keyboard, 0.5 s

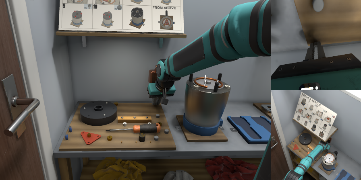R 108 417 810, -12 87 49, -97 0 -24, 12. Base. Camera 451, 1 41 91, 100 -3 0

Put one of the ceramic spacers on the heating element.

> d1 r57 s66 e3 l1 x3
